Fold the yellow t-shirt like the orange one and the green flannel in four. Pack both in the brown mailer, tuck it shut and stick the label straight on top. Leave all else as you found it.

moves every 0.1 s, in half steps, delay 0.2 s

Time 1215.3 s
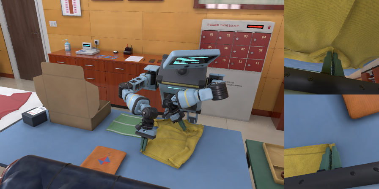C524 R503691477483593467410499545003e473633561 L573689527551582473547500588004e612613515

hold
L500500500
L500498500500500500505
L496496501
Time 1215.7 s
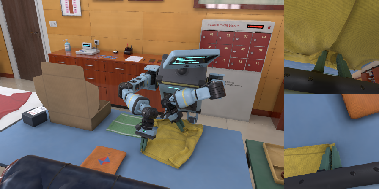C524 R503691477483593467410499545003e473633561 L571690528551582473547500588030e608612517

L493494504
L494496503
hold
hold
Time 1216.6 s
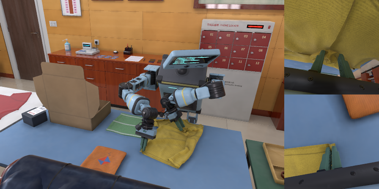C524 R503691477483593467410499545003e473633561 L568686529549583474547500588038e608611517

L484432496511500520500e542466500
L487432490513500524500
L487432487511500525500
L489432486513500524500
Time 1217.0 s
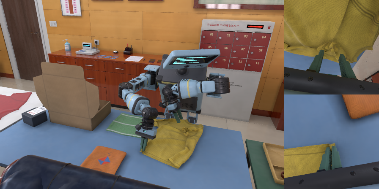C524 R503691477483593467410499545003e473633561 L563669529535592482547499588040e618602517

L489430483513500524500
L490434482513500524500e541486501
L494460489507500516500
hold
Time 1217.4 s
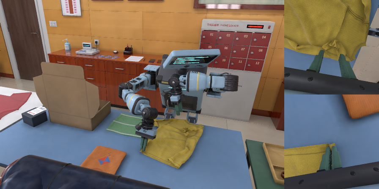C524 R503691477483593467410499545003e473633561 L561656526519598491547499588040e626600516

hold
hold
hold
L500500500
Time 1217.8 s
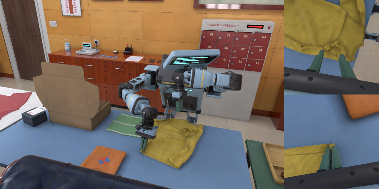C524 R503691477483593467410499545003e473633561 L560651525512599494547500588040e630599517

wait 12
L476510519503500506503
L452520537506500508505
L444526543506502511500
L445528539507500513503
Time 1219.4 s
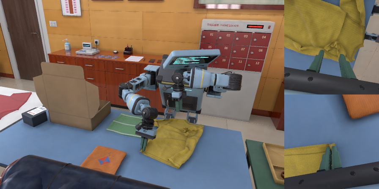C524 R503691477483593467410499545003e473633561 L558651526510599495547500588043e628599517

L449532537507500513500e466516500
L451534536506500511500e467514502
L452536537506500511500e467516502
L455538534504500510500e466524500
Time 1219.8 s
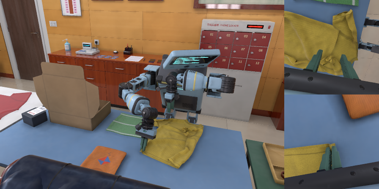C524 R503691477483593467410499545003e473633561 L545659536501600500547499588048e618604517

L456542530e459522505
L459546527501500501503
L462550527
L468550524
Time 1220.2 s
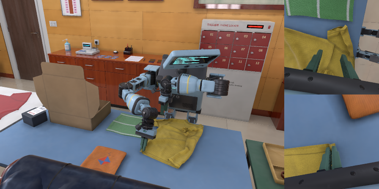C524 R503691477483593467410499545003e473633561 L535667544496600503547500588050e609609518

L480530514
hold
L500500500
hold
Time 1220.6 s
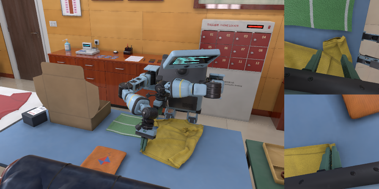C524 R503691477483593467410499545003e473633561 L529676548496600503547499588051e603613519

hold
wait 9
L493532501500500500488
L487564501500500500481e483528500
L490576501
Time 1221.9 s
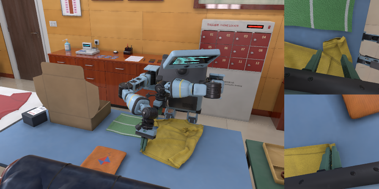C524 R503691477483593467410499545003e473633561 L529676548496600503547499588051e604613519

L494570500
L499542501
L500514500
hold
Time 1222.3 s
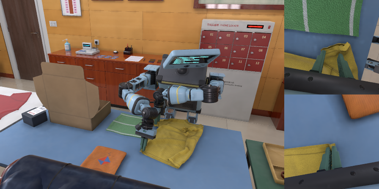C524 R503691477483593467410499545003e473633561 L527692548496600503547499588032e600621519

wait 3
L500502500
L500504500
L500506500
L500506500
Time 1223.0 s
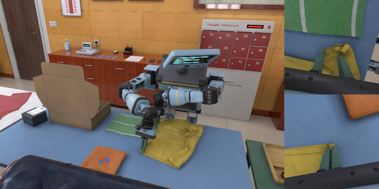C524 R503691477483593467410499545003e473633561 L527692548496600503547499588032e600621518

L500508500
hold
L500506500
L500506500500500500490
L500506500499500501490
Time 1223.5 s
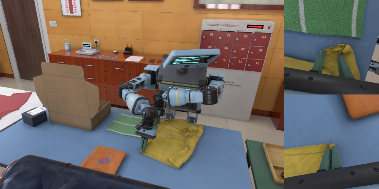C524 R503691477483593467410499545003e473633561 L527693548496600503547499588032e600622518

L500506500499500501497
L501506499500500500504
L500506500500500500492
L500506500499500499490
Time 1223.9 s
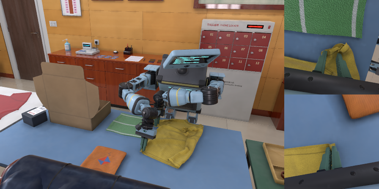C524 R503691477483593467410499545003e473633561 L527693548495600503547499588026e600622518

L500506500499500499494
L501506499500500500504
L501506499500500500495
L501506501499500499490
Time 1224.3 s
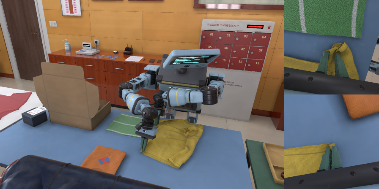C524 R503691477483593467410499545003e473633561 L527693548495600503547500588021e600622518

L501506501499500499490
L501506499500500500490
hold
L500508500500500500503
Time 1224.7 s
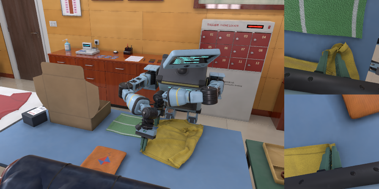C524 R503691477483593467410499545003e473633561 L527693548495600503547500588014e600622518

L500506500499500499495
L501506501499500499493
L501508501500500500495
L501506499
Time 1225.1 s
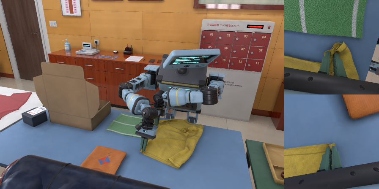C524 R503691477483593467410499545003e473633561 L527693548495600503547500588004e600622518

hold
hold
hold
hold
hold
L500508500
hold
L501506499
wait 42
R501490499501500504500 L504480499503500506500
R503480497501500507500 L510452496506500511500
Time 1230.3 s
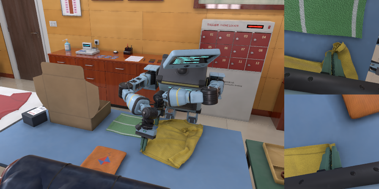C524 R503691477483593467410499545003e473633561 L527693548495600503547500588004e600622518

R506474497500500508500 L516438493507500513500
R508476497500500508500 L521438490507500513500
R511476494503498508500 L527442484509500514500
R515478490503498508500 L534446480507500516500
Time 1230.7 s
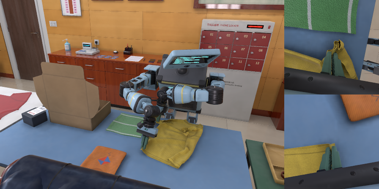C524 R504686476477592467411494544003e475630560 L530681547486599508547500588004e610619515

R518482490503500508500 L541452476506500514500e575486487
R518484490501500510500e532486484 L545458474507500513500
R520486489500500508500e534480486 L549464473509500514500
R523486486500500508500e537488486 L555470470509500514500
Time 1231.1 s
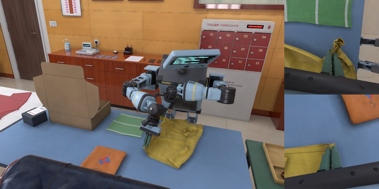C524 R508682474471591469411487543003e482628556 L539670542475596513547500588004e626616511

R524492487503500508500e540496486 L558478467507500513500
R524496487501500507500 L558486467507502513500
R523498486500500508500 L558494467509502514500
R523502486501500510500 L558502467507500513500
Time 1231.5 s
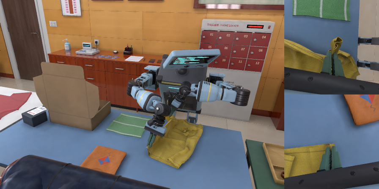C524 R512680472467589470412482543003e488626554 L550665535466592518547500588004e641618510

R524504487503498508500 L558508467507500513500
R524508487501498507500 L555514470507500513500
R521512487500500508500 L551522471507500513500
R518514487501500510500 L548528471509500514500e569536526
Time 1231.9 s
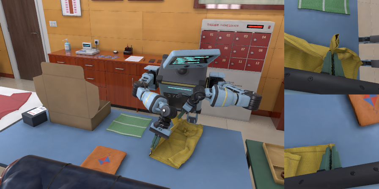C524 R518681468461587471413475542003e499627550 L564666527456586524547500588004e665628513

R515516490501500510500 L542534474509500514500e562532528
R514518491500500508500 L537540480506500514500
R513520493500500508500 L531544483506500514500
R510522496503498508500 L525548486507500513500
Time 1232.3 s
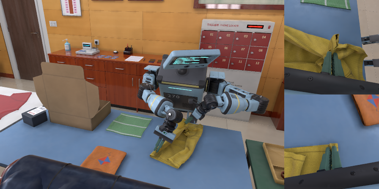C524 R522683466455585472415469542003e507629549 L572673522448580528547500588004e676634517

R507522496503498508500 L515550490507500513500
R503520497500500508500 L508548494507500513500
R501512499 L506530497
hold
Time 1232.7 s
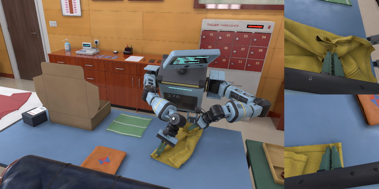C524 R524688465451582472416463541003e514633548 L577683520440573533547500588004e684642523

hold
L499500501500500500500
L500500500
hold
hold
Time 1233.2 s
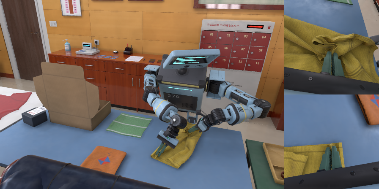C524 R524689465449582472417462541003e515634548 L577686519438571533547500588004e685645524

R500500500500500500516 L500504500500500500526
R500500500500500500518 L500506500500500500531
R501498499 L501504499
hold
R503498500 L503500500
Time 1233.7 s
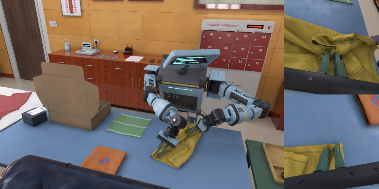C524 R524689465449582472417463541021e515634548 L578686519438571533547500588020e685645524

hold
hold
hold
hold
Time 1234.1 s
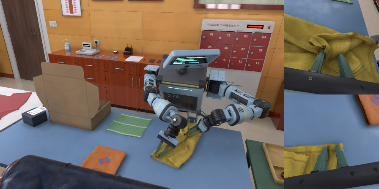C524 R524689465449582472417463541021e516634548 L578687519438571533547500588035e685645524

R506478503501502493506 L511472491496500490503
R510456504504502487509 L524446484489500480505e499454493
R510448507504502484500 L521438487486500475500e486444486
R510454513504502484500 L514444489487500473500
R506458514506502483500 L507448490487500473500
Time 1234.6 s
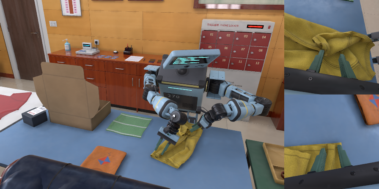C524 R526683466454585474415467541030e515631548 L581679517445579529547500588040e685641523

R500460517506504483503 L504450490486500475500
R497460523508502483500e468472507 L501450490487500476500
R493460527508502483500e462468510 L501452490489500475500
R490462530507502482500e451474513 L501454490487500473500
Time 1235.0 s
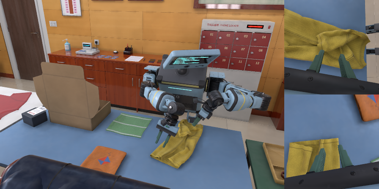C524 R526673469465591478412476542033e510626549 L583667514462590520547500588040e679630519

R486462534507502482503e446484512 L500456489486500475500
R482468538508502483500e445488516 L501460487487498476500e453454490
R479464541507502484500 L501458484487500476500e455446495
R475468545507502484500 L500460486487500476500e452454495
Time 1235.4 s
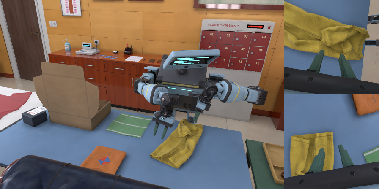C524 R524665476478596484410486542036e499620551 L583658512480597511547500588040e670621516

R472474548508502483503 L500464486487500473500e453460496
R469474551508504483500 L500466483487500473500
R469476551508504483500 L498470484487500476500
R479486533 L499482490491500486500
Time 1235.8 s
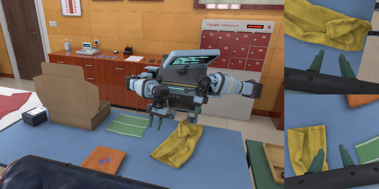C524 R518658486490599489410495543039e486617556 L583649508499600501547500588040e660610515

R493496510501500496500
R503500500
hold
R499502499 L499500499501498501500
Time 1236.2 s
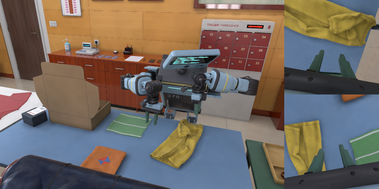C524 R515655492496600492410500544039e477618561 L583646507508600496547500588040e654606515

R499506493497502500500 L496502479501488504500
R500510486493502501500 L491506458501478510500
R501512482492502500500 L488508449504472513500
R503512483492504500500 L487508451504472513500
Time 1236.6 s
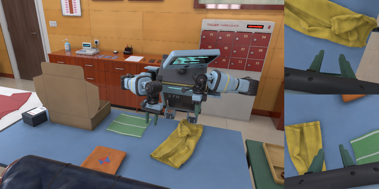C524 R515656491496599490411501545039e477618561 L582646503506600497542500591040e654606515

R501512484492504500500 L484510453501472513500
R501512484492502500500 L484510456503474511500e497508497
R501514484492502500500 L484512456503474511500e494506497
R503514486490504499500 L484514456501472513500
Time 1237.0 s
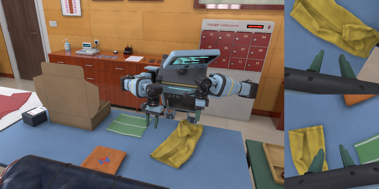C524 R515659487495599484412503547039e477619560 L579648493497600500521501598040e653610514

R503514486490504499500 L484514459501472513500
R503514486492502500500 L483514461503472511500
R504516484492502500500 L481516462504472513500
R504516484492504500500 L484516462503472514500
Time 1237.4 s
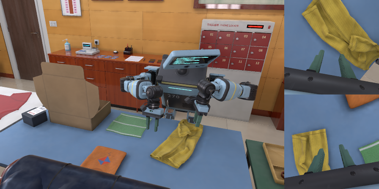C524 R516662484496597477413507548039e476621560 L575651483488599501500499600040e652612513

R504516487492504500500 L484518462501472513500
R506516489492502500500 L483518466503474511500
R504518487492502500500 L481518468503474511500e490508496
R506518486493502501500 L481518468503472511500e496508499
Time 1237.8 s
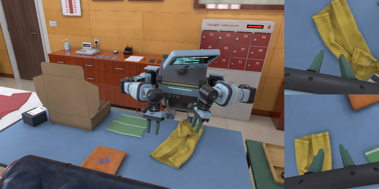C524 R517666481495595470414511550039e476624560 L571655474478598500477495597040e649616511

R508518489493502501500 L483518469500472511500e497512497
R510518487493502499500 L481520470499472510500e497514497
R508520489493504499500 L480522472499472510500e497510497
R508522489493504501500 L479522473497470511500
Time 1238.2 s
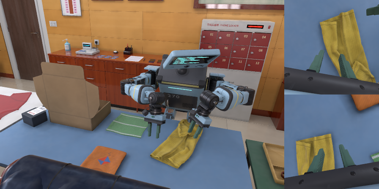C524 R518669478494594466415513551039e476626559 L567659468471596496459492591040e648618511

R508522489493502501500 L479524476496470510500
R508520489493502501500 L477526480497472509500
R506520489492502500500e501504499 L476528482497472509500
R504520490493502499500 L476530479496472510500
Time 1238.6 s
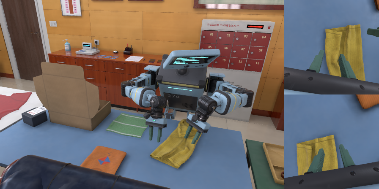C524 R520674476493592461416515552039e477629559 L563664463466593487441490580040e647620510

R500520489 L476532479496472510500
R500522489497500500500 L476536479497472509500
R497520489499500501500 L477538478499472510500
R497520489 L477544475496474510500
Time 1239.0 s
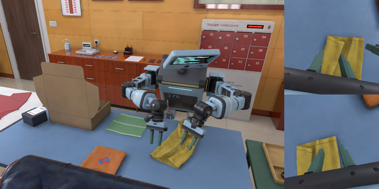C524 R521679473492590457416517552039e478631558 L556672458464590476424486563040e644625509

R497522489 L477554472497482506500
R496520490 L480558472500492503500e470524499
R497512494 L487538485e477516497
L496512496
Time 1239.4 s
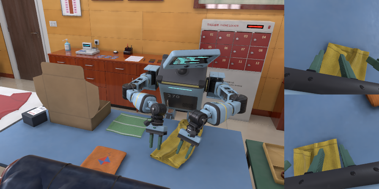C524 R520683471492590457416517552039e479633557 L552682453463588470417483553040e640629509

hold
hold
R499522490 L497522494
R497540483 L493542490
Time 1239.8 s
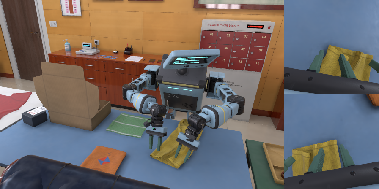C524 R520684470492590457416517552039e480634557 L551685452463588470417483552040e637631508

R497534489 L493534493
L497510497
hold
hold
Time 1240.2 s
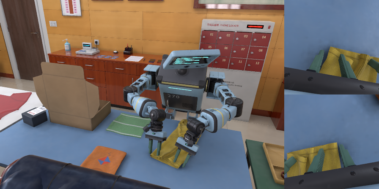C524 R519690468492590457416517552039e481637556 L550691450463588470417483553040e635635508

hold
hold
R500502500 L500502500
R500506497 L499504499
R500508497 L497506497
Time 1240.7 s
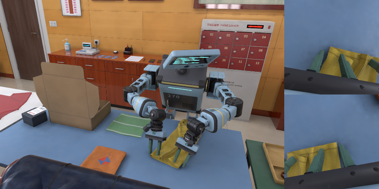C524 R519690468492590457416517552039e481637556 L550691450463588470417483553040e635635508

R500506497 L496506499
R500504497 L496506499
R500506497
L499508499
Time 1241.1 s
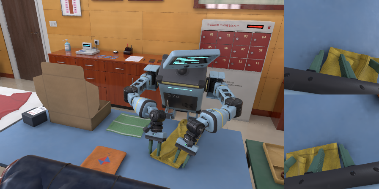C524 R519691468492590457416517552039e482638556 L550692450463588470417483552040e634635508

R500506497500500500494 L499508499500500500494
hold
R500506497 L496506499
hold
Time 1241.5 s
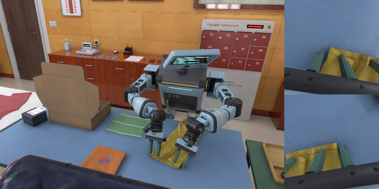C524 R519691468491590457416517552034e482638556 L550692450464588469416484552036e634635508

R500506497499500499490 L496506499501500501494
R501508496499500499490
R501506496500500500504 L497506500500502503497
hold
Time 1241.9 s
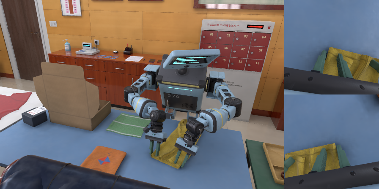C524 R519691468491590457417517552024e482638556 L549692450464588469416484552029e633635508

R497506497
L497508497
hold
hold
R497508497499500499490 L499506499500500500494
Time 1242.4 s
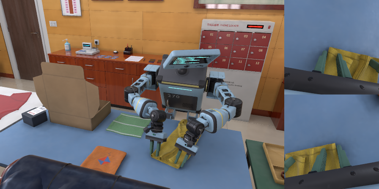C524 R520691467491590457416517552028e483638556 L549692450463588469417483553026e634636508

R497508497499500499490
R497508497500500500490 L497506497
R500506497500500500504
R500506497500500500496 L497506497501500501494
